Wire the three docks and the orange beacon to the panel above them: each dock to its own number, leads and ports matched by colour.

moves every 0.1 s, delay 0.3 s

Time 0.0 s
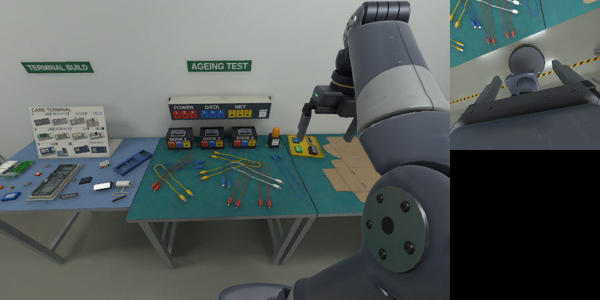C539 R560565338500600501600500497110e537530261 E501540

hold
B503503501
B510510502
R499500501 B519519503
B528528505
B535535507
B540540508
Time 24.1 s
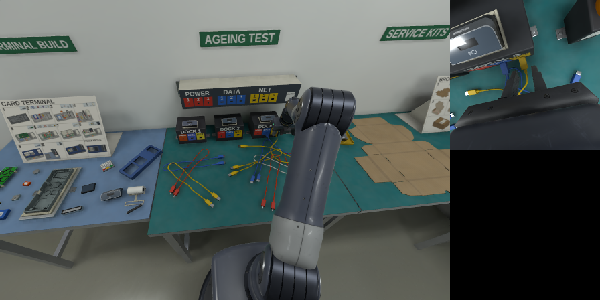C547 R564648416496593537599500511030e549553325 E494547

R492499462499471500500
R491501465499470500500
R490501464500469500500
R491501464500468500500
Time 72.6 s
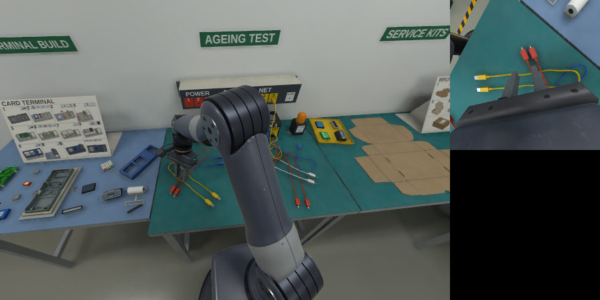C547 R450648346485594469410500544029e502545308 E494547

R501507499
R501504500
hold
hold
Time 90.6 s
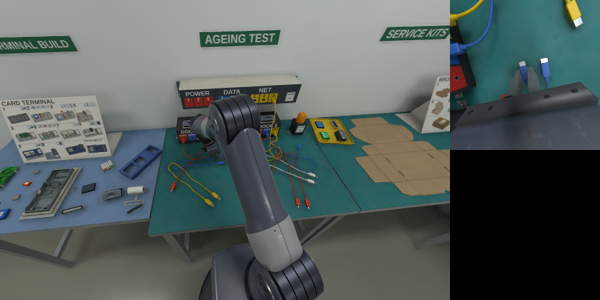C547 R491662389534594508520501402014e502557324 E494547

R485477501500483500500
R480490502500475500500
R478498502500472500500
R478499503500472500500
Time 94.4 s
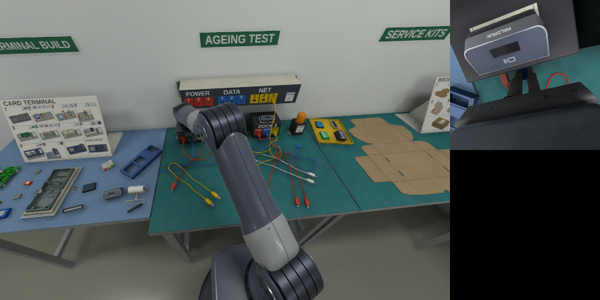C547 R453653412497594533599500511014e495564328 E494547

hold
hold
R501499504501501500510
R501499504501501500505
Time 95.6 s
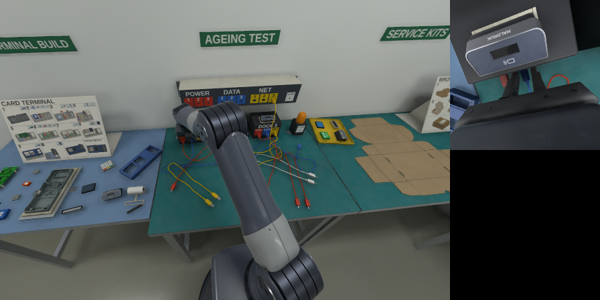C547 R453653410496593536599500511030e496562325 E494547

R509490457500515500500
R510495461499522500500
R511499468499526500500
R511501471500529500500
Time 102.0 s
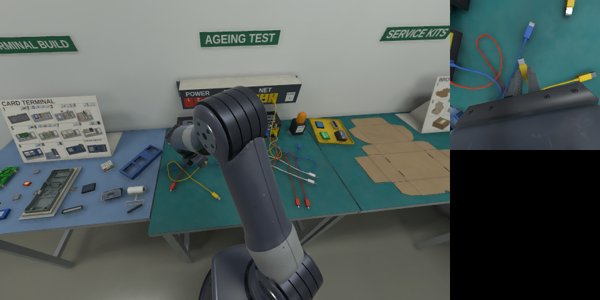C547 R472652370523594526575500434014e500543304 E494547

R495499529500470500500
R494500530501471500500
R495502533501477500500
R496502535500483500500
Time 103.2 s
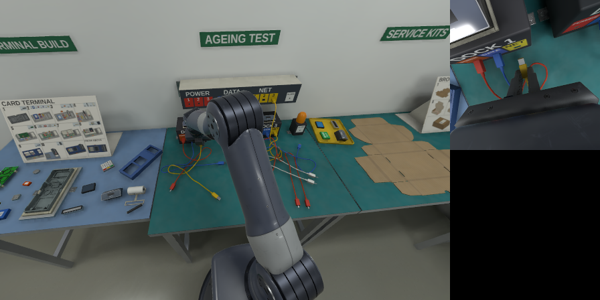C547 R466653402497594535600500510014e502553320 E494547

hold
R501499499500500500500
hold
hold
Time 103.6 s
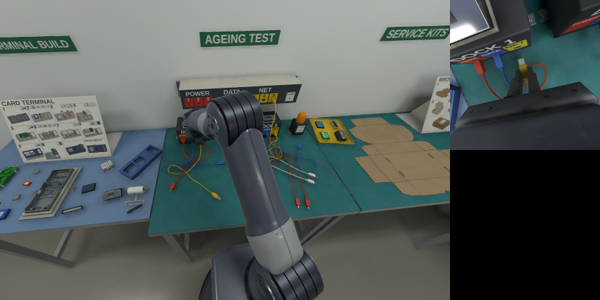C547 R466653402496594535599500510014e502553320 E494547

R500500505501500500500
R500500511
R500500512501500501500
R500499511
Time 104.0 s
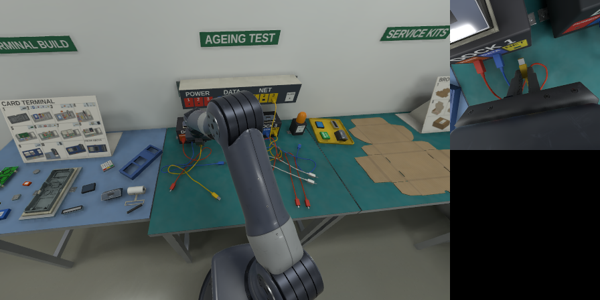C547 R466653402496594535599500510014e502553320 E494547

R499499509
R499499508
R500499511
R499500515
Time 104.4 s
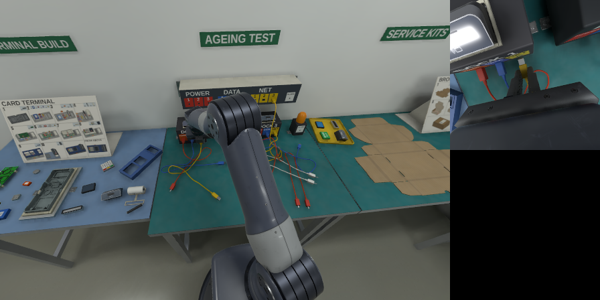C547 R465654407496593536599501510014e502556322 E494547

R499500517501500500500
R499500519
hold
hold
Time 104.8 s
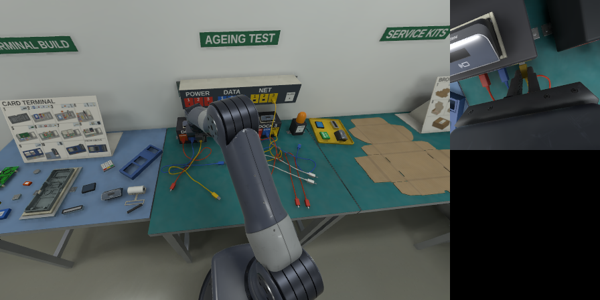C547 R465654411496594535599500510014e501558325 E494547

R500500511
R500500506
R500500505
hold
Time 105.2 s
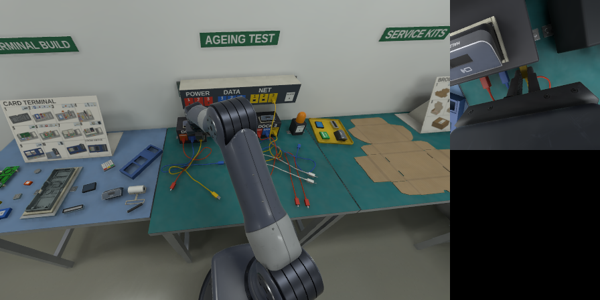C547 R464653412497594533599500511014e501560327 E494547

R501500506
hold
R501500506502500500510
R501500506502500500505
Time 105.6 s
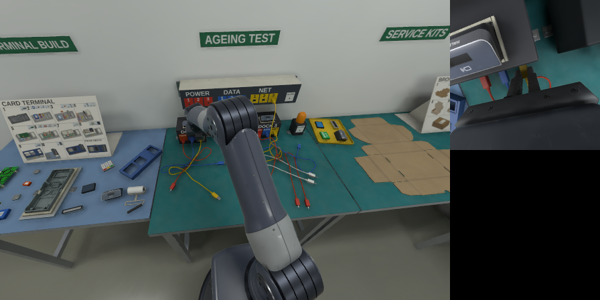C547 R464654411496594535599500511014e501559326 E494547

hold
hold
R501498498501500500511
R501493493
R501487486
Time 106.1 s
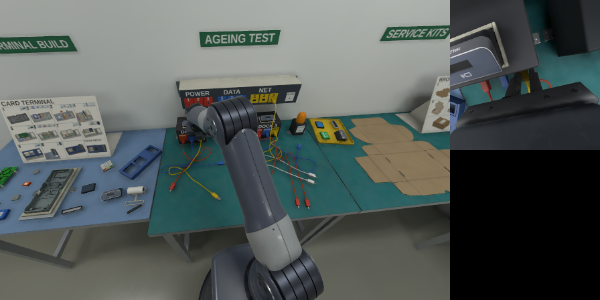C547 R465654412496593536599500511019e501559325 E494547

R502482475
R505479466500499500500
R512480463499491501500
R519484464499482501500
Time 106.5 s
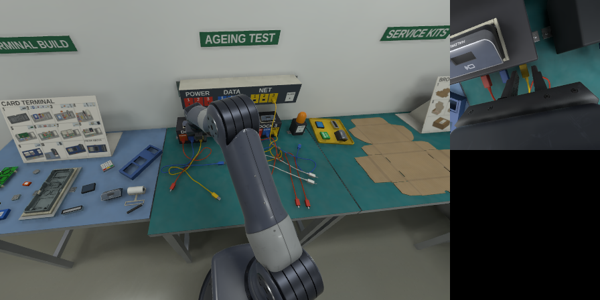C547 R465651410496593537599500511030e502557323 E494547

R525488472499476500500
R526490479500472500500
R527491484500470500500
R527490484499470500500
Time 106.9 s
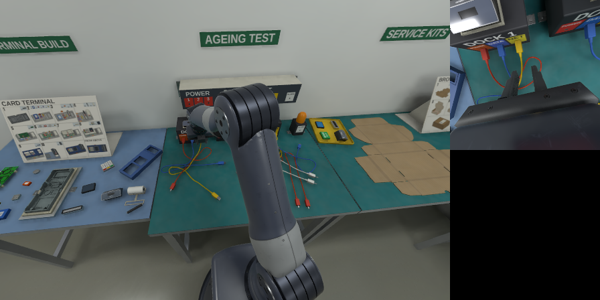C547 R469644395491593535597501524030e508545311 E494547

R526490484499470500500
R527491483500470500500
R526492484500470500500
R525494485500470499500
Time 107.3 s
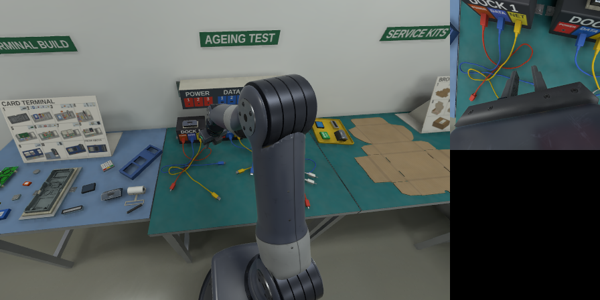C547 R480640387477593528579500562030e518538305 E494547

R525495487500470499500
R525496487500470500500
R525498488500470500500
R524500489500470500500
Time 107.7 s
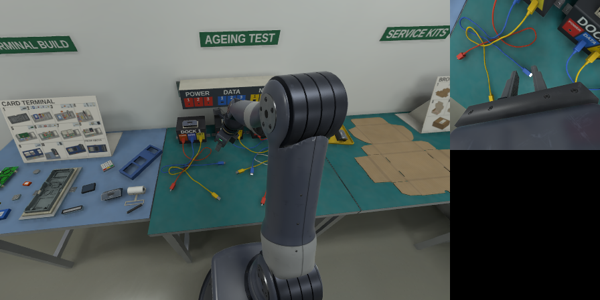C547 R491637381468593516544500590030e525536303 E494547

R523502490500470500500
R523503491500470499500
R523505491500470499500
R522506493500471500500
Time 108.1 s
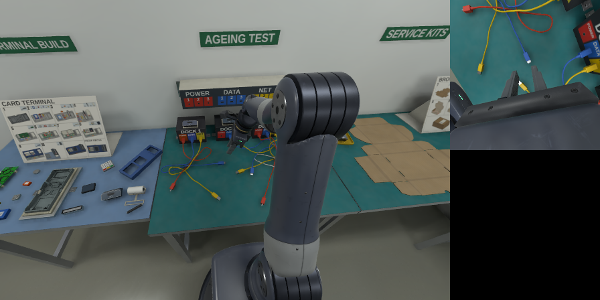C547 R502636376464593501501500600030e529537304 E494547

R521509494500471500500
R521510495500470500500
R520511496500471500500
R521512496500470500500
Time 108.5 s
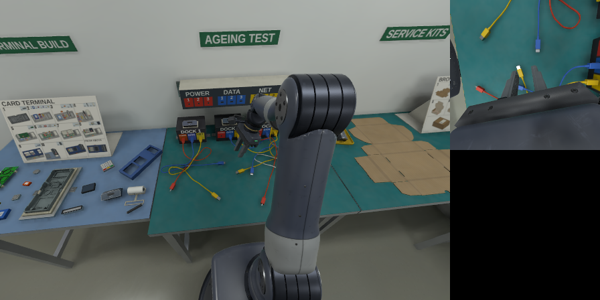C547 R512638372468594486458500591030e532539309 E494547

R520511497501471500500
R520512497501472500500
R518518497500474500500
R515522497500478500500
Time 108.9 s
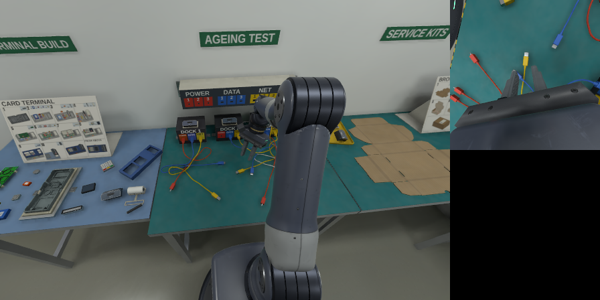C547 R520643371478594473423500564030e533543315 E494547

R509520498501487500500
R503513499501495499500
R501508499
R500504499
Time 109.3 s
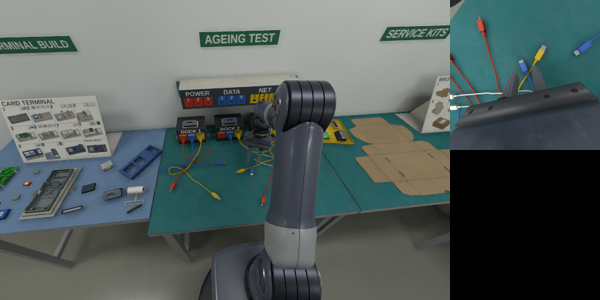C547 R528651370489594467405500530030e534547321 E494547

hold
hold
hold
hold
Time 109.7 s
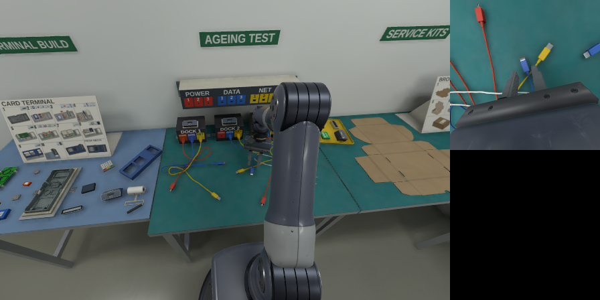C547 R529655370491594467403500526030e534549322 E494547

R500503497
R501507494500501501500
R501512494
R501515495500501500500
R500514496
R500510498500500500471
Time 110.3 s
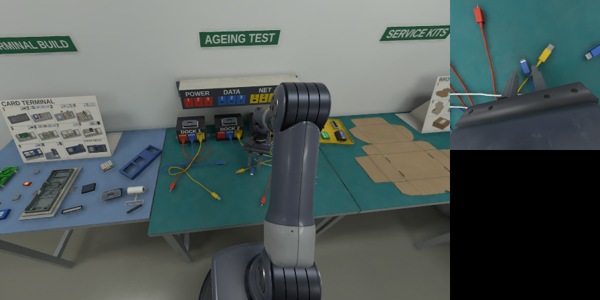C547 R529657369491594467404500527030e534549323 E494547

R499505500
R500503499
hold
hold
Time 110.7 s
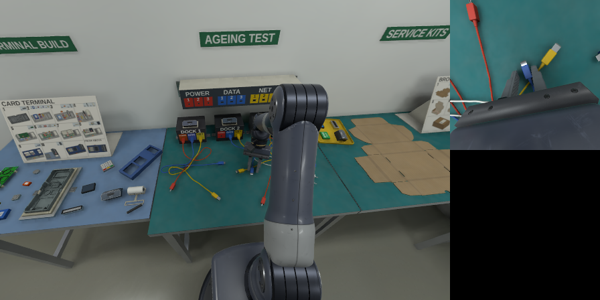C547 R529662368490594467404499527025e534551325 E494547

R504497498
R503488499500501498500
R498473501500505499500
R491462503499511500500
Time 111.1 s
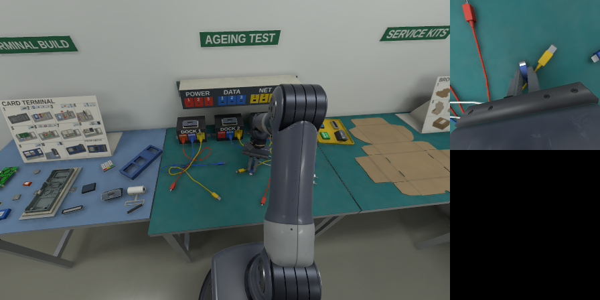C547 R528662368489594467404498527014e534551325 E494547

R483465506499520500500
R477473508499527500500
R478478510499530501500
R482480512499531501500
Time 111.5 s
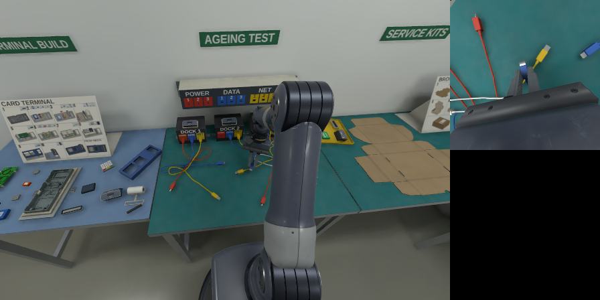C547 R526652368488594468406500535014e533547320 E494547

R486482513500530501500
R488482514500531501500
R490483514500531501500
R492484515499530501500
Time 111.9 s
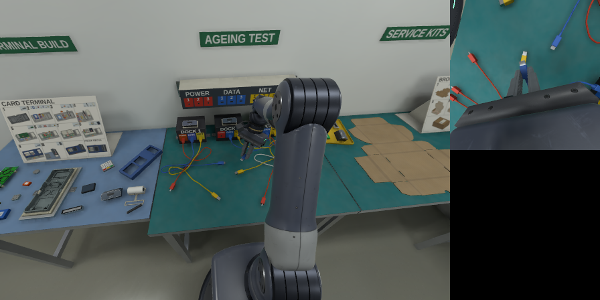C547 R517642373475593474429500571014e533544316 E494547

R493484516499530501500
R494484516500531501500
R495484516500531501500
R496484516500531501500
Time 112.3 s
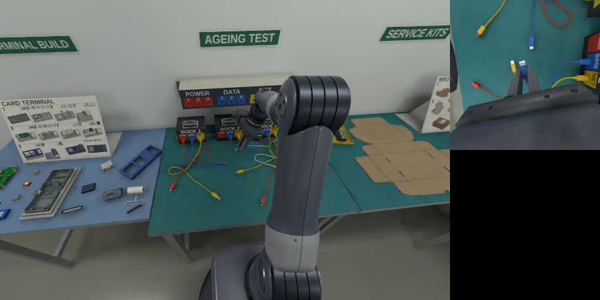C547 R513635379465593488467500595014e533541312 E494547

R497485516500530500500
R497484516501530500500
R497484516501530501500
R497484516501531501500
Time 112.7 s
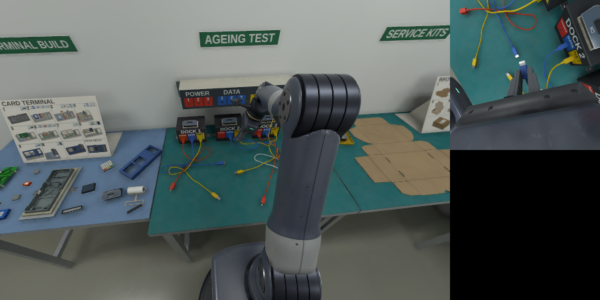C547 R510628387461592505514501599014e533538308 E494547

R497485516500531500500
R497484516501530500500
R497484516501530501500
R498485516501531501500
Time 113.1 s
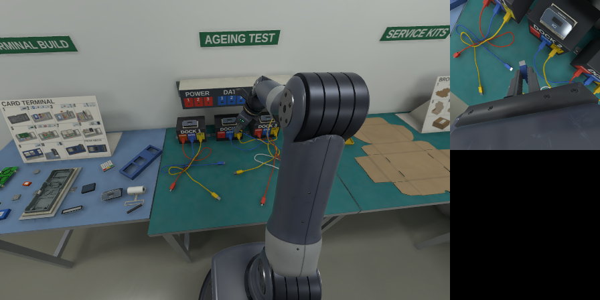C547 R509622394467592522555500583014e531536303 E494547

R497485517501531500500
R497485517501530500500
R497487523501526500500
R497489528501521501500
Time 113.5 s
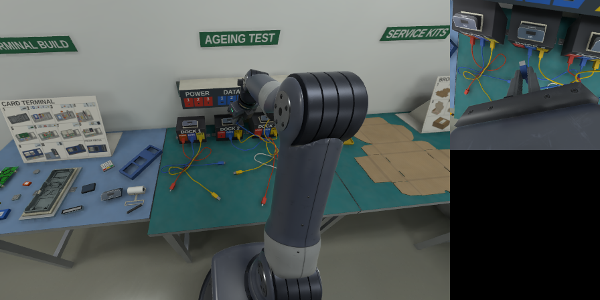C547 R508615401479591535587500550014e529535301 E494547

R498494524500512501500
R499498515500504500500
R500499507
R500499503
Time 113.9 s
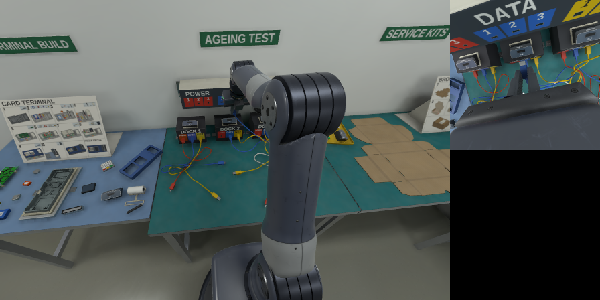C547 R506610411494591542599500514014e525538306 E494547

R501499501
hold
hold
hold
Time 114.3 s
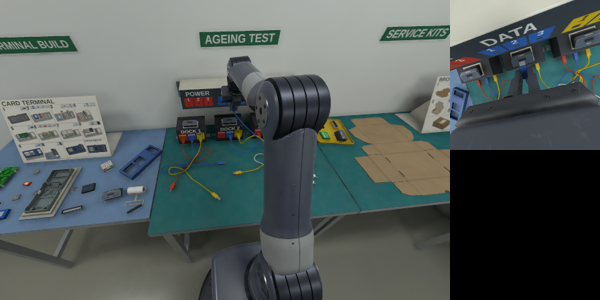C547 R505609416495591542599500511014e524540310 E494547

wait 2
R500498504499500500500
R499498510498500500500
R499499514498500500500
R499499514498500500500
R499498511
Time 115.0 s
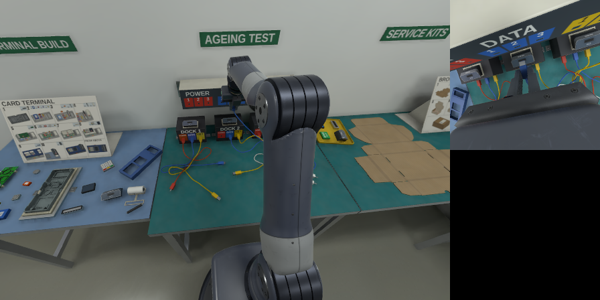C547 R505609417495591541599500511014e524541311 E494547

R499499508
R500499506
R500500505
hold
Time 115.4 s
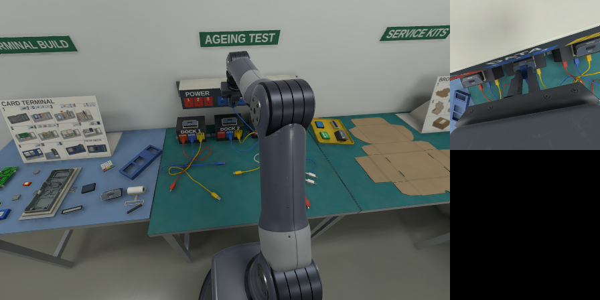C547 R505609422496592538599500511014e523546318 E494547

hold
hold
R500500507
R499501512
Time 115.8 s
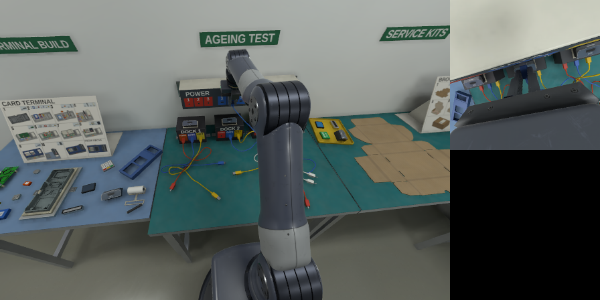C547 R505608424496593538599500511014e523547320 E494547

R499501517
R499501520
R499501517506500501500
R499502517509500501500
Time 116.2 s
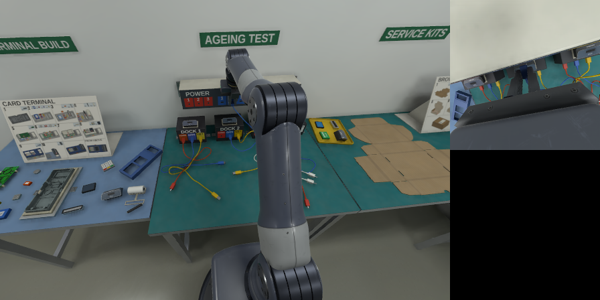C547 R504608426496593536599500511014e522549322 E494547

R499501517505501500500
R499500516500501500500
R500500510
R500501505506500501500
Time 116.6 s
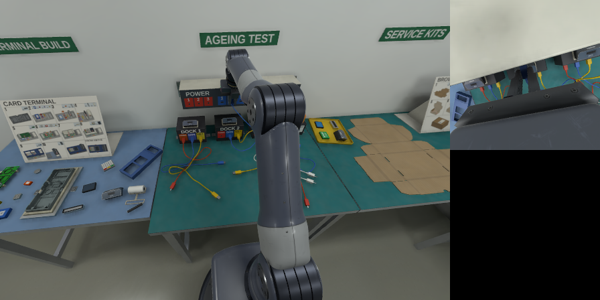C547 R504609427496593538599500511014e522550324 E494547

R500501504
hold
hold
R500501505502500500510
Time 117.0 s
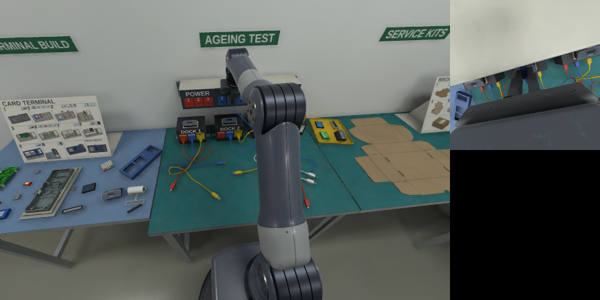C547 R504609426495593537599501511014e522549323 E494547

R501501505502500500505
hold
hold
R500497498501500500511
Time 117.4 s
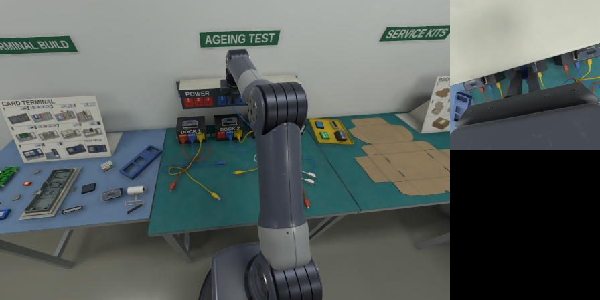C547 R504609426495592538599501511019e522549322 E494547

R500492493
R501486486500500500500
R503481474
R504481463500499500500
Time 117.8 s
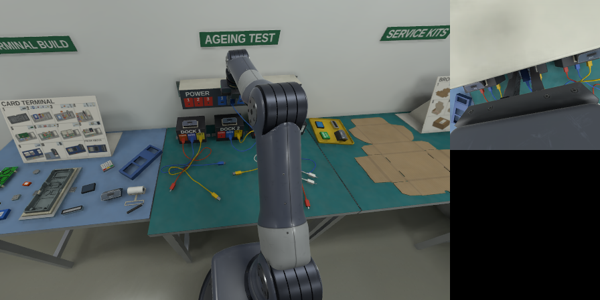C547 R504609426496592539599500511027e522549321 E494547

R506489453500492500500
R507501447499484500500
R507512446499477500500
R507518446499471500500
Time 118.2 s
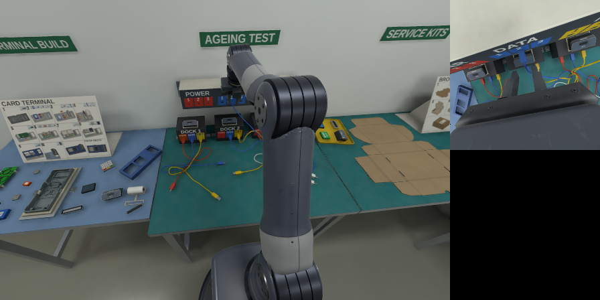C547 R505602414495592539599500513030e524541311 E494547

R507520446498470500500
R507520447498470500500
R507521449499469499500
R507522451499469499500
